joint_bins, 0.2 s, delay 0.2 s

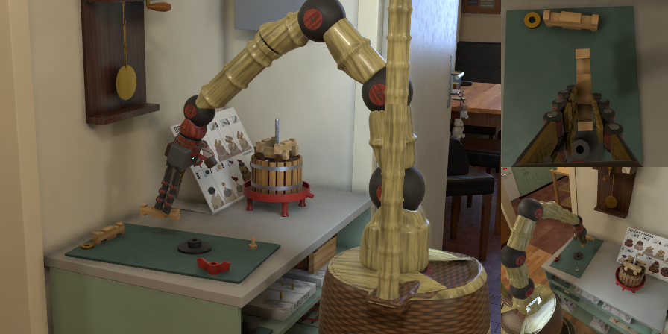R joints -3 8 27 96 7 28 -13, 665 44 122, 35 7 -93, 17 -99 -1, 19. Torso joints 75. Base. Camera -570 1663 715, 50 -83 -24, -86 -52 0

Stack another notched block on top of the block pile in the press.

146 122 125 129 135 138 108 1 128 128 128 128
